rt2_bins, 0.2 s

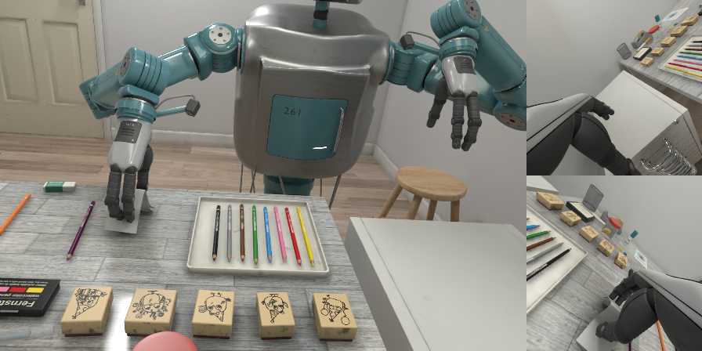R 617 -355 41, 0 0 -100, 99 -16 0, 47, tips 15 16 125, 21 79 126, 4 77 126. L 510 200 167, 0 0 -100, -100 0 0, 96, tips 15 12 123, 21 -106 124, 4 -106 125. Camera 1203 -201 380, -90 9 -42, 5 99 9

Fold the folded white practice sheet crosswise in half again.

0 128 128 127 128 127 127 67 128 126 128 128 128 128 128 132 128 128 128 128 128 128 128 0 128 128 128 128 128 128 128 128 128
